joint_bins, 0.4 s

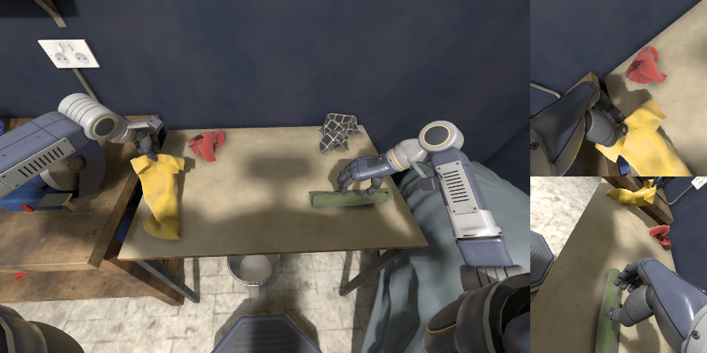R joints 64 54 -58 86 83 -98 -63, 455 -286 902, -1 0 -100, 25 97 0, 40, tips 15 19 125, 21 74 125, 4 74 125, -12 75 122, -28 77 109. L joints 59 91 -90 88 70 -58 36, 587 297 962, 0 0 -100, -100 -1 0, 0, tips 14 -30 124, 18 -45 123, 3 -46 125, -13 -47 121, -27 -49 109. Torso joints 548. Base. Head -3 50. Camera 111 -4 1405, 64 -4 -77, -5 -100 0

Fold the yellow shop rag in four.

128 128 128 128 128 128 128 107 128 128 128 128 128 128 128 128 128 128 128 128 128 128 128 114 149 148 106 154 109 113 0 128 128 128 128 128 128 128 128 128 128 128 128 128 128 128 128 128 128 128 128 128
